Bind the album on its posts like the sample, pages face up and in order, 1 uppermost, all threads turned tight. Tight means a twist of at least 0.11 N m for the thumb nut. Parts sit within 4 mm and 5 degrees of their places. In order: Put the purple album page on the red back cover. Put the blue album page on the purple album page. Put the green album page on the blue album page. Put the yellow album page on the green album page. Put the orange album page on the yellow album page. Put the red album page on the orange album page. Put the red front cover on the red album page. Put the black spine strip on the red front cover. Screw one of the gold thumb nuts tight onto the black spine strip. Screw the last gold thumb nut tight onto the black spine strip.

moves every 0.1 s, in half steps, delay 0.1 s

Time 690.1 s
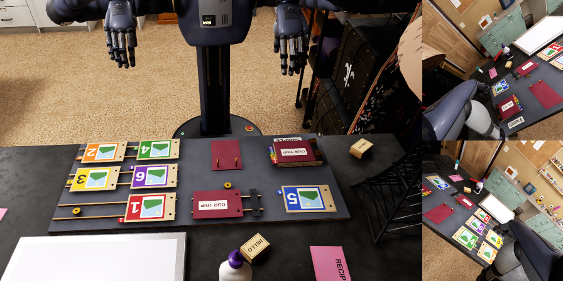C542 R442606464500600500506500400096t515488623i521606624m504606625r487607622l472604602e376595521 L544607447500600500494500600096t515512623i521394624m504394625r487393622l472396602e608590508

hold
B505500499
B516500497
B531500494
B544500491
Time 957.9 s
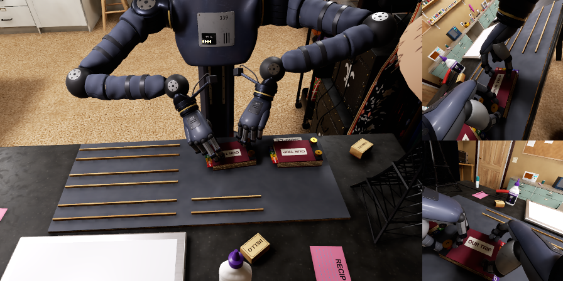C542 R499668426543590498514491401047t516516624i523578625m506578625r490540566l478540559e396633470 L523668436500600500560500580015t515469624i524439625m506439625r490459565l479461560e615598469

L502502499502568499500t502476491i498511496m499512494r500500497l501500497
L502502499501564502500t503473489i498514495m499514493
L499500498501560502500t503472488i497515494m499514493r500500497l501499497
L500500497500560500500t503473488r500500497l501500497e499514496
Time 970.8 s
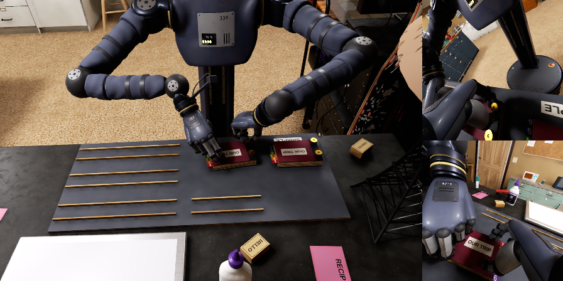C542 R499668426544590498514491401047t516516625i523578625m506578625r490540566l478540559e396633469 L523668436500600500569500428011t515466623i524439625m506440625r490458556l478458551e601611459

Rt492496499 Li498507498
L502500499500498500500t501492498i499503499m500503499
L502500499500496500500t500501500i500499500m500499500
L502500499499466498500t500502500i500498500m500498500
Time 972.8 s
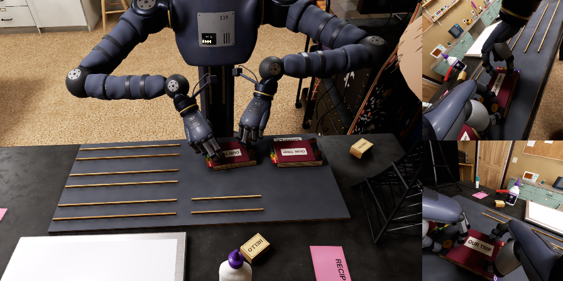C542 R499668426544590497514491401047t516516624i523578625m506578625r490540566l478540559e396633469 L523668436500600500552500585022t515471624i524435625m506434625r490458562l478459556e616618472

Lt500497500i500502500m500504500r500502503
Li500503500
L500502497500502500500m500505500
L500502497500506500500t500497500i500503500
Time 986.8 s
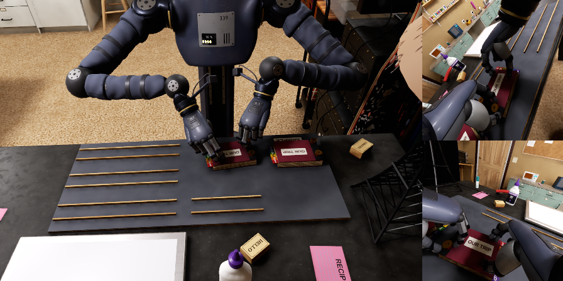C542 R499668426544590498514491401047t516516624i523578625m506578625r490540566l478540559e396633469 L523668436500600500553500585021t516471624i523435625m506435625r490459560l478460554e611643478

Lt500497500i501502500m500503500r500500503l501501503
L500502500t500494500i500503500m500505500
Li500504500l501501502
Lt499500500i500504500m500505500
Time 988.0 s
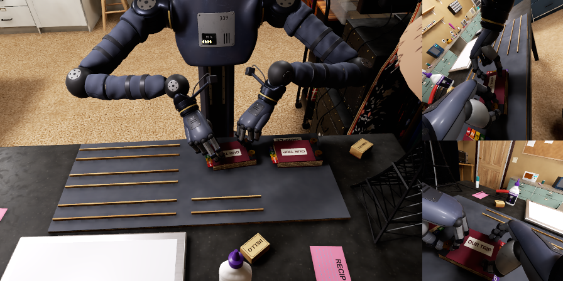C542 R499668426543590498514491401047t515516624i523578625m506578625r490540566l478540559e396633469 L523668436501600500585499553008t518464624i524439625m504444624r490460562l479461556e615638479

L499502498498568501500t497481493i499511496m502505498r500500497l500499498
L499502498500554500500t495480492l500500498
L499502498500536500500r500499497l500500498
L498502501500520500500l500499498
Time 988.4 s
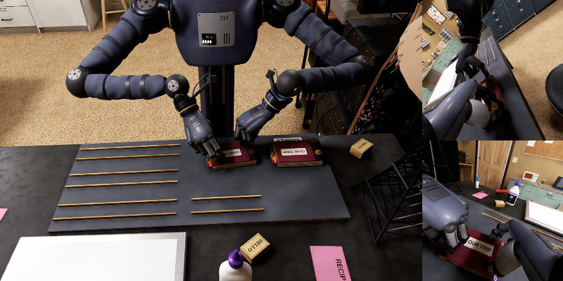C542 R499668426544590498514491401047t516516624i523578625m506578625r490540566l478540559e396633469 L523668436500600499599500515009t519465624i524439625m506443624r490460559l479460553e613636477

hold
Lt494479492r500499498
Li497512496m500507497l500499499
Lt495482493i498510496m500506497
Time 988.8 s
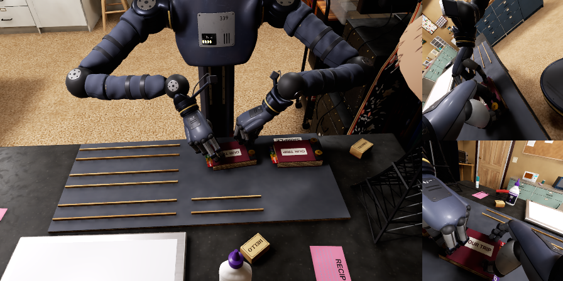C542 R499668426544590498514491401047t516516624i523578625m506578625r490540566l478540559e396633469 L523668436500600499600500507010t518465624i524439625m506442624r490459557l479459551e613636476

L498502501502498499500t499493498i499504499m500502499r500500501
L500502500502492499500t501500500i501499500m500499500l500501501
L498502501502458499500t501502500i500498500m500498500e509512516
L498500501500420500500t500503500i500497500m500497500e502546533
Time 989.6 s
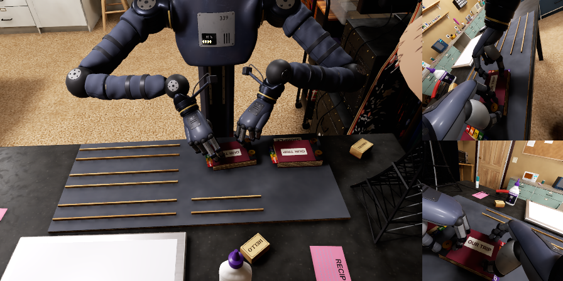C542 R499668426544590497514491401047t516516624i523578625m506578625r490540566l478540559e396633469 L523668436500600500562500578020t518471625i524434625m506436625r490459557l478459552e610647481

L500502497499474498500t499501500m500499500r500500502l500500502
Lt498501500m500499500l501502503
Lr500502503l501501505
Lt498501500m500499501r500502504
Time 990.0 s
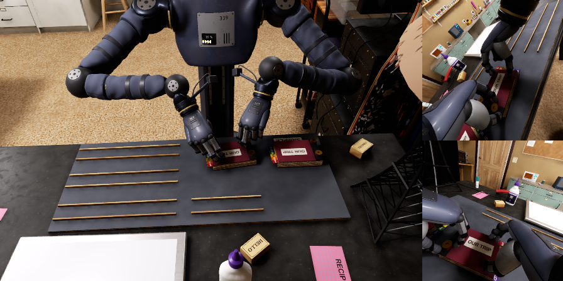C542 R499668426544590498514491401047t516516624i523578625m506578625r490540566l478540559e396633469 L523668436500600500553500585022t517472625i524434625m506435625r490459559l478461554e608648480

Lt498498500i499501500m500500501r500501506l500500505
Lt499495500i499505500m500504500
Lm500505500
Lt500495500i500505500m500505500
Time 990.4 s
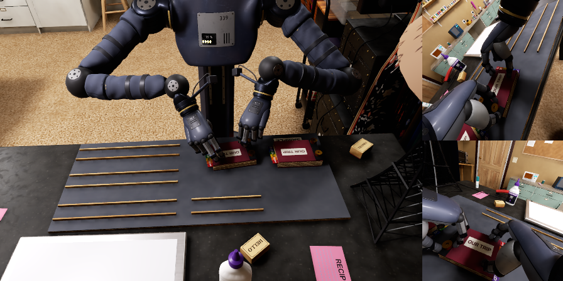C542 R499668426544590497514491401047t516516624i523578625m506578625r490540566l478540559e396633469 L523668436501600500553500585017t515469625i523437625m506437625r491460565l479461560e608648480

Lt500497499i500501500m501500500
L500502497501504502500t502483494i499507497m500506497r499499499l500500498
Rt492496499 L500504497501510502500t504470487i498513495m499512494r500500497l501500497
L500502497500530500500t505463482i497517493m499516492
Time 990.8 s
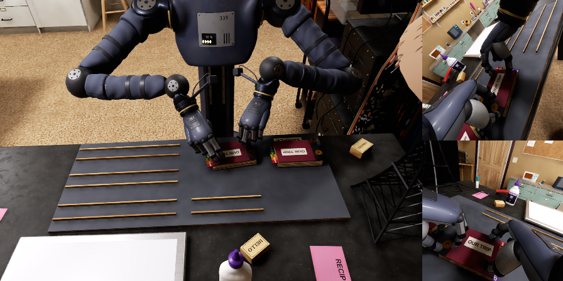C542 R499668426544590498514491401047t516516624i523578625m506578625r490540566l478540559e396633469 L523668436500600500556500583011t514466624i524439625m506440624r490460564l479461558e609648481

L499502498500554500500t506461479i497519492m499517491r500500497l501499497
L497500497500566500500t506461478i497521491r500500497
L496500498501568502500t507463479i497523490m500513493l500500498
Rt493497501 L497500500501570502500t506464481m500508496r500500497l500500498
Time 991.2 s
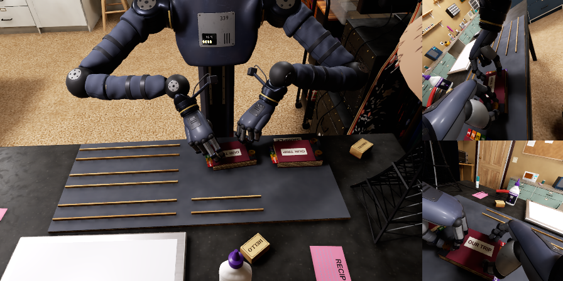C542 R500668426543590498514491401048t515515623i523578625m506578625r490540566l478540559e396633469 L524668436501600500583500556005t515463623i526438625m505448621r490460561l479460555e612644481

L496500501500570500500t504467483i492521491m500503499l500500498
Rt493498501 L493500501500558500500t501473487i489514494m500501500r500499497l500499498
L494502500501540502500t501479491i490512495m501495503l500499498
L494502500503524500500t500485494i494512496m501491505l500499498
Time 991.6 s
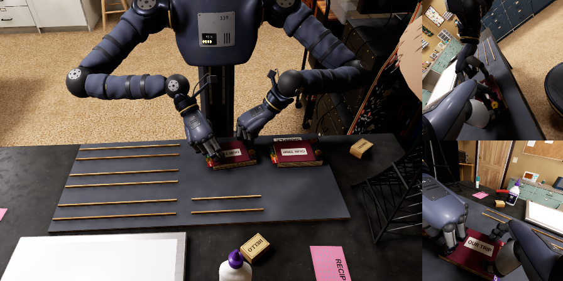C542 R500668426543590498514491401047t515516624i523578625m506578625r490540566l478540559e396633469 L524668436500600499599500514002t517462623i527438625m505452619r490460558l479460553e612641479

L493502501502510499500t499487495i496513496m501488506r499499499
Lt498488496i496513496m501486507r499499499l500499499
Rt494498500
Lt498489496i497512496m501487506r500499499
Lt499495498i499506498m500494503
L493502501502496499500t500501500i501500500m500499500r500500501l500501500
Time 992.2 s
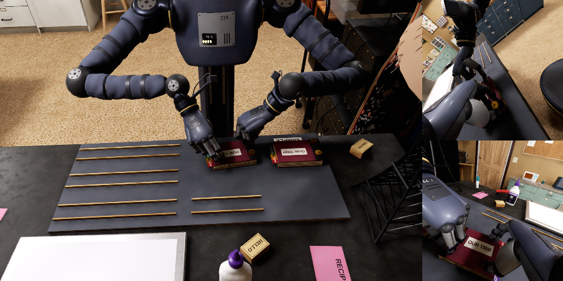C542 R500668426543590498514491401047t515516624i523578625m506578625r490540566l478540559e396633469 L524668436500600500600500507003t518462623i525436626m505452619r490458556l478458551e611641477

L493502501502466499500t500502500i500498500m500498500r500501501
L496502501500426497500t500502500i500496500m500496501
L498500501499402498500t500502499i500495500m500494502
L497502503500396500500t499504500i499497500m500488504r500500502l501501502e489530512
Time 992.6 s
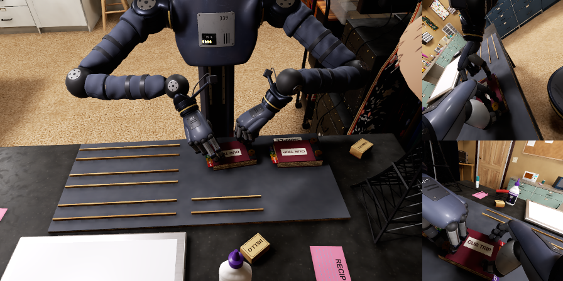C542 R499668426543590498514491401047t516516624i523578625m506578625r490540566l478540559e396633469 L523668436501600500590499543010t518467624i526433626m505451619r490459557l478459551e613642480

L496502501500412503500t498505500i499501500m501484506r500500504l501501505
L494504500500442503500t498505501i498503500m501481507r500501503l501501505
L499504498500470500500t498502500m502487504r500501506
Lm501497501
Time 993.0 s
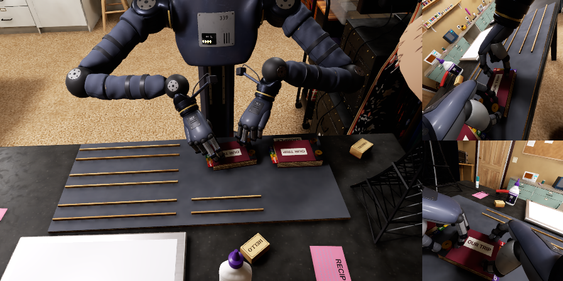C542 R499668426544590498514491401047t516516624i523578625m506578625r490540566l478540559e396633470 L523668436500600500555500583024t516472624i524433626m506434625r490459561l479460556e609647480

Lt499500500m500501500r500500504l500500502
Lm500502500
Lm500502500r500500501l500500502
Lt500496500i500507499m500505500r500500501l501501502
L500502500m500505500
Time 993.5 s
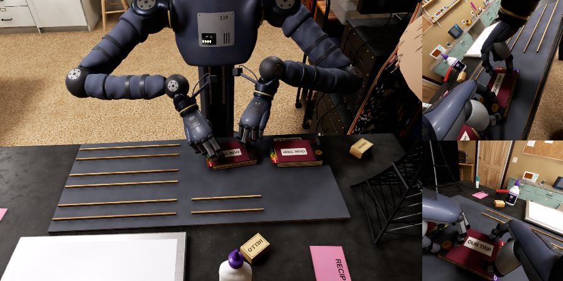C542 R499668426544590498514491401047t516516624i523578625m506578625r490540566l478540559e396633469 L523668436500600500553500585024t515473624i524434626m506433625r490460565l478460558e609647480

Lt500496500i500506500m500505500
Lt500496500i499500500m500505500
L500504500502502499500m500504500
Rt492497500 L500504497500508500500t500496500i500500499
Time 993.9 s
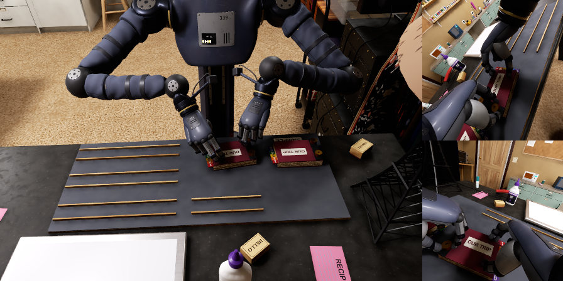C542 R499668426544590498514491401047t516516624i523578625m506578625r490540566l478540559e396633469 L523668437500600500553500585014t515468624i524438626m506440625r490460566l479461560e608647480

L500504497500526500500t501493498i500508498m500504498r500500499
L502504499500548500500t503477491i498515495m499510495r500500497l500499498
L502502499503564500500t504467484i497519493m499515492l501500497
L500502497503568500500t502469485r500500497
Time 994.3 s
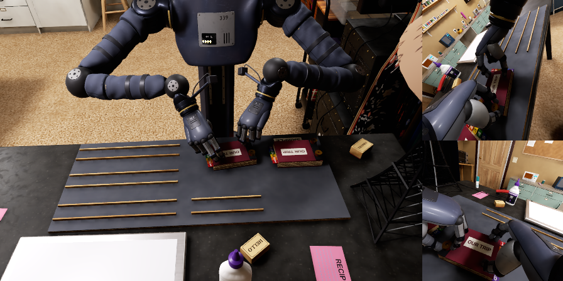C542 R499668426544590498514491401047t516516624i523578625m506578625r490540566l478540559e396633469 L523668437501600500573500568010t517465624i524440625m506442624r490460565l479461559e612644481

L500502497501570502500i496519492r500500497l501500497
L500500500501570502500t497470486m500512494r500500497
L498500501500560500500t494472487i496520492m500509495r500500497l500500498
L498500501500544500500t491475489m500507497r500500497l500500498
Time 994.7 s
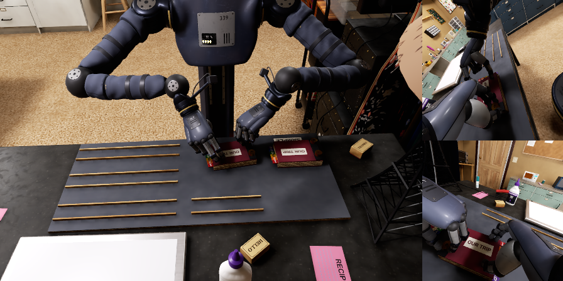C542 R499668426544590498514491401047t516516624i523578625m506578625r490540566l478540559e396633469 L523668436500600500597500523007t524464623i523438626m506446623r490460561l479461555e612640478

L500500503500526500500t490476489i499518494m500504498l500500498
Rt493498500 L500500503500512500500t490478490i498517494m500503498r500499497l500499498
Lt496482493i498515495m500502499l500499498
Rt493499500 Lt499485495i497514496m500501500
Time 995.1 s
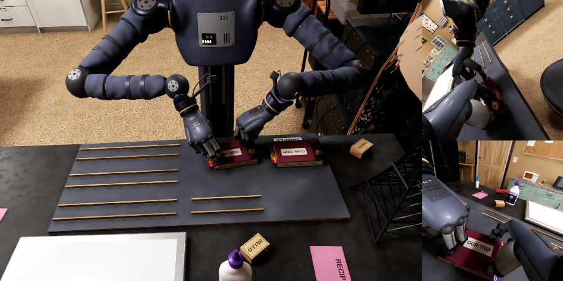C542 R499668426544590498514491401048t516515624i523578625m506578625r490540566l478540559e396633469 L523668436500600499600500507007t514464623i525437626m506446623r491460558l479460553e611640477

Lt499486495m500501500r499499499l500499499
Lt500493497i498507498m500501499r500499500
L500502500502496499500t500499500i500499500r500500501l500500501
L500502500502472499500t500501500i500498500m500499500
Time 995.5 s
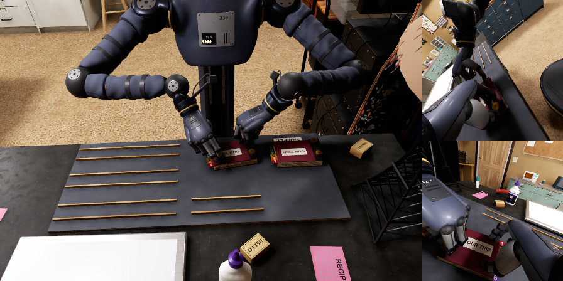C542 R499668426544590498514491401047t516516624i523578625m506578625r490540566l478540559e396633469 L523668436500600500600500508009t513465623i524437626m506445624r490459557l478459552e611640477

L500500500500434497500t500502500i500497500m500497500r500501500
L501500502499406498500t500503500i500496500m500496500
L498500501500396500500t501505500i500496499m500493500r500500502l500500501
L499500498498406501500t502505500i500499499m500492500r500501503l500500502
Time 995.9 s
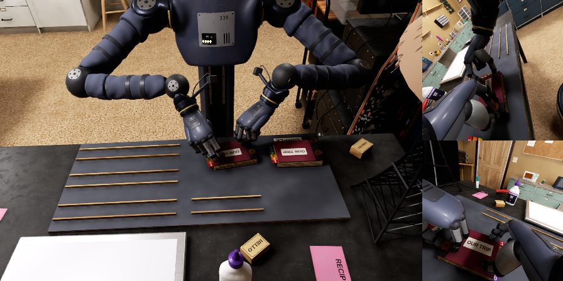C542 R499668426543590498514491401047t516516624i523578625m506578625r490540566l478540559e396633469 L523668437501600501577499564017t513469624i525433626m506440624r491460558l478460553e613642481

L499500496498436501500i499500499m500492501r500499505l501502503
Rt492499500 L499502496498466501500t501501501i499501500m500496501r500500504l501501505
L500502497500486500500m500499501
Li500501500r499500502
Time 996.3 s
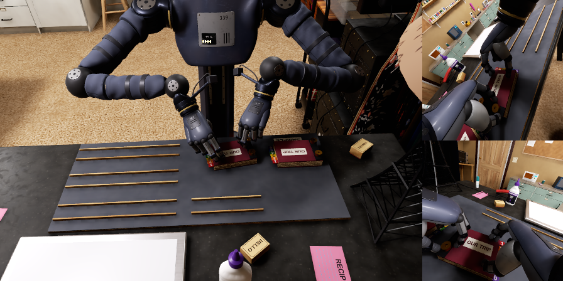C542 R499668426544590498514491401047t516516624i523578625m506578625r490540566l478540559e396633469 L523668437500600500553500585024t515472624i524434626m506433625r491460563l479461558e609646480

Lr499500502l500500502
Lm500501500
Lt500494500i500505500m500505500r500500502
Rt492498500 L500502500
L500502503t500494500i500505500m500505500
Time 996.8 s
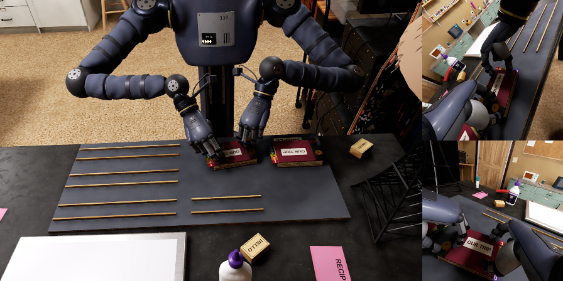C542 R499668426544590498514491401047t516516624i523578625m506578625r490540566l478540559e396633469 L523668437500600500553500585018t515470625i524436626m506436625r490460565l479461560e609646480

Lt501500499i500505500m500505500
L499502498500502500500t502487496i499507498m500505498r500500499l500500499
L499502498500508500500t504472488i497514494m499511494r500500497l500500497
L500502497500520500500t506462482i496518492m499515492l501500497
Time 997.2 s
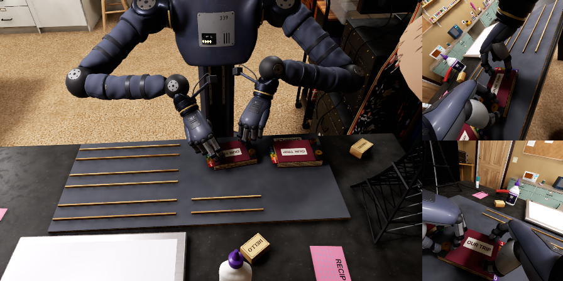C542 R499668426544590498514491401047t516516625i523578625m506578625r490540566l478540559e396633469 L523668437500600500555500583011t514466624i524440625m506441625r490460565l478461559e610646480

Rt492498499 L500502497500544500500t506465483m499514493r500500497
L500502497500562500500t506464482i497520492m500514493r500500497l501499497
L500502497502568499500t505465483
L500502497502568499500t503467484i498520492m501511494r500500497
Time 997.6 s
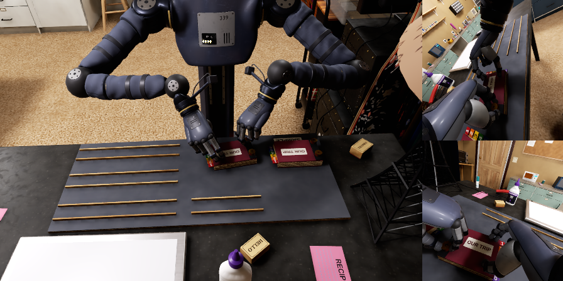C542 R500668426544590498514491401047t516516624i523578625m506578625r490540566l478540559e396633469 L523668437501600500580500560009t517464624i523439625m505442624r490460561l479460555e613642481

L499500498501570502500t500470486i498519492m500510495r500499497l500500498
L497500500501564502500t496474488i498516494m500507496l500500498
L497500500501546502500t493477489m500505497r500499497l500500498
Rt493500500 L497500500500528500500t491479491m501503499l500499498
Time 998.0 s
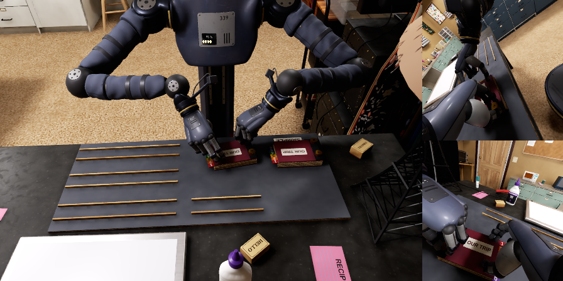C542 R500668426543590498514491401048t515515624i523578625m506578625r490540566l478540559e396633469 L523668437500600500599500513007t522463624i523438626m505445623r490459558l479460553e612639478

L497500503500514500500t490480491m501502499r500499498
Rt493500501
Lt489480491i498516494r499498499l500499499
hold
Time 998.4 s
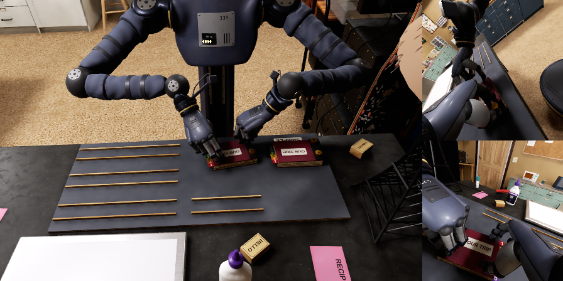C542 R500668426544590498514491401047t516516624i523578625m506578625r490540566l478540559e396633469 L523668437500600500600500508007t521463624i523438626m505444623r490458556l478459551e612639477

Rt493500500 Lt494488496i499510497m500502499r500499500
L497500500500498500500t499498500i500502500m500501500r501501500l500501501
L497500500500480500500t501501500i500499500m500499500
L498500501500442497500t500502500i499497500m500497500r500501500e511510519
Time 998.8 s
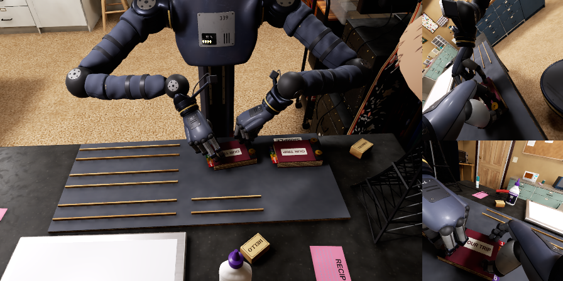C542 R499668426544590498514491401047t516516625i523578625m506578625r490540566l478540559e396633469 L523668437500600500599500514010t522466624i524437626m505444624r491458556l478459551e613639478

L498500501500412497500t499502499i499496500m500495500e502534527
L498500501500398500500t499504499i499495499m500495500r500501502l501500501
L499500498498402501500t496505500i500498500m501494501r500500504l500500503
L497502497498430501500t495504501i501501500m501494502r500501503l501501503
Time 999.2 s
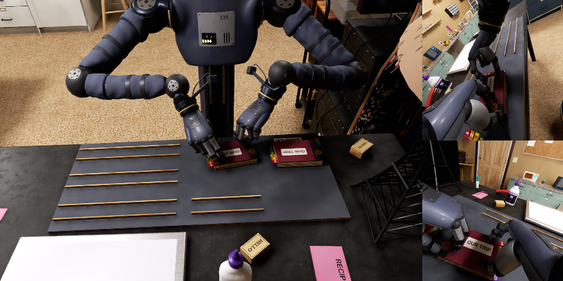C542 R499668426544590498514491401047t516517624i523578625m506578625r490540566l478540559e396633470 L523668437501600500574499568018t521469623i523433625m505438624r491459557l478459552e612644481

L500502497500460500500i501502500m501497501r500501506l501501506
L500502497500482500500
Lt499500500l500501504
Rt493499500 Lr500500502l500500502
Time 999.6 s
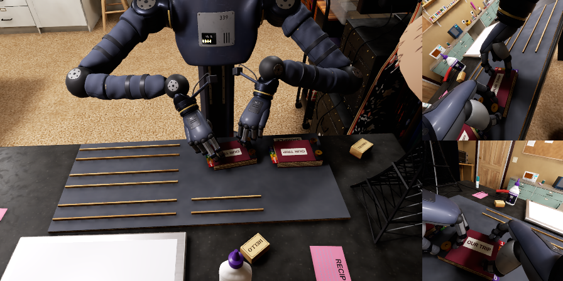C542 R499668426544590498514491401047t516516625i523578625m506578625r490540566l478540559e396633470 L523668437500600500553500585022t516472625i524434625m506435625r491460564l479461559e608648481

Lr499500502
Rt493498500 L500498497
L500482497
L502470490r500500501
L507474462
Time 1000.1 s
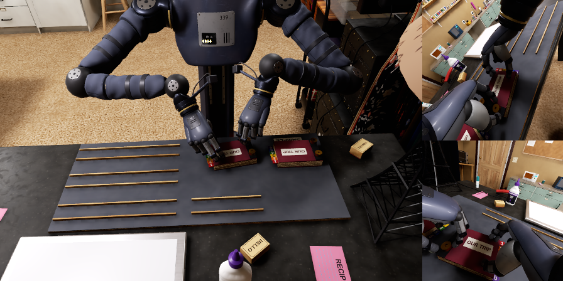C542 R499668426544590498514491401047t516516625i523578625m506578625r490540566l478540559e396633470 L523665437500600500553500585022t516472624i524434625m506435625r490460565l479461559e608647480

L511488436
L509506437
L508522454
L505528475
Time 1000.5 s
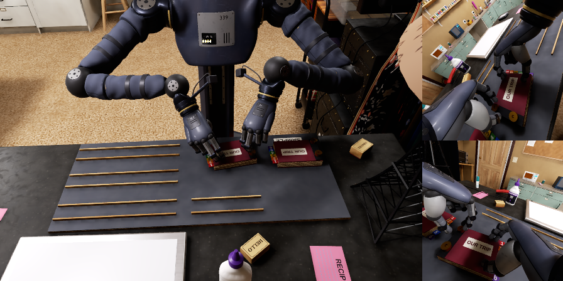C542 R499668426544590498514491401047t516516625i523578625m506578625r490540566l478540559e396633469 L525664426500600500553500585022t516472624i524434625m506435625r490460566l479461560e607644477

L502528490
L500518497
Rt492498499
hold
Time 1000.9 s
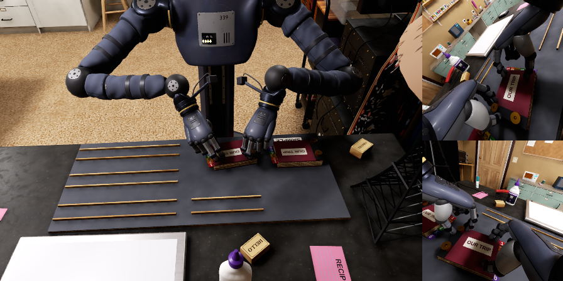C542 R499668426544590498514491401047t516516624i523578625m506578625r490540566l478540559e396633470 L525668424500600500553500585022t516472624i524434625m506435625r490460566l479461560e607646478

L500504497
Lm500499501
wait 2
Lt499495500i500505500m500504501
Lm500504500
Rt492498501 Lt500495500i500505500m500505500
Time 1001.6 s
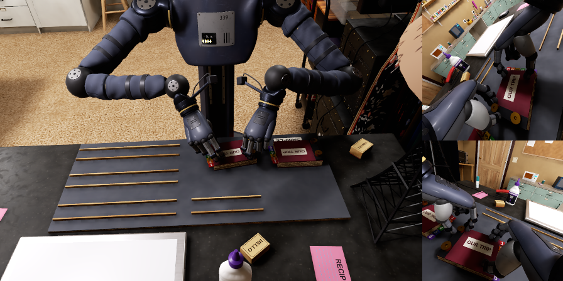C542 R499668426544590498514491401047t516516624i523578625m506578625r490540566l478540559e396633470 L525668424500600500553500585016t515469625i524438626m506438625r490460566l479461560e607646478

L500506500t500499500i500501500m500501500
L500504500502506499500t502484494i499508497m500506497r500500499l500500499
L502504499502514499500t504469486i497516494m499513494r500500497l500500497
Rt492498500 L500504497500536500500t506461480i496521491m499518491l501500497
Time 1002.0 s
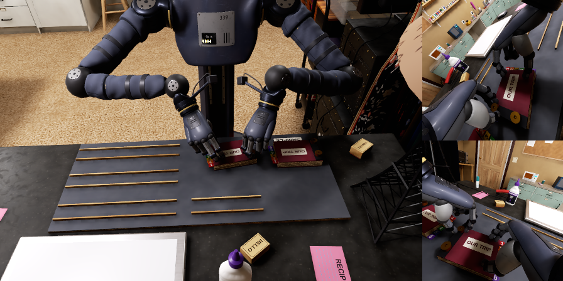C542 R499668426544590498514491401047t516516625i523578625m506578625r490540566l478540559e396633469 L525668424501600500557500582011t514465624i524439625m506440624r490460565l478460558e607646478

L500502497501558502500t506466482i496519492m499516492r500500497
L500502497501568502500t506463479i497521490m499517491r500500497l501499498
L500502497500570500500t503466482i498520491m499515493l501500498
L499502498500570500500t501468483m500513493r500500497l500500498
